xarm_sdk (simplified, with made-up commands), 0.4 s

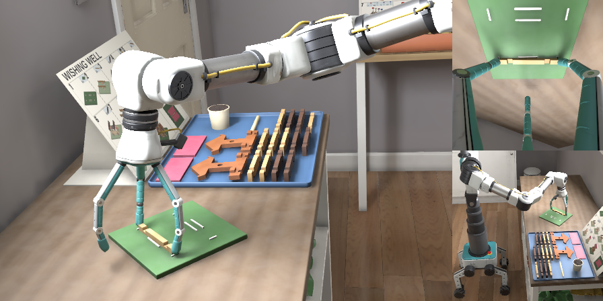R 695 -57 833, 13 14 -98, -27 96 10, 129, tips 0 -74 199, 66 40 199, -53 30 201. Base. Camera 310 850 1383, 21 -90 -38, -98 -18 -10
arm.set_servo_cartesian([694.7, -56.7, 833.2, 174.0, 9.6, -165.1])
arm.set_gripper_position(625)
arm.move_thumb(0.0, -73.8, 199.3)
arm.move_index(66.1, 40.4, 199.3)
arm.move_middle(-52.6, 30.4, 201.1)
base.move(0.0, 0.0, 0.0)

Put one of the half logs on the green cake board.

arm.set_servo_cartesian([695.0, -56.8, 830.7, 174.2, 9.9, -165.1])
arm.set_gripper_position(648)
arm.move_thumb(0.0, -76.9, 199.0)
arm.move_index(68.9, 42.1, 199.2)
arm.move_middle(-54.7, 31.4, 201.2)
base.move(0.0, 0.1, 0.0)
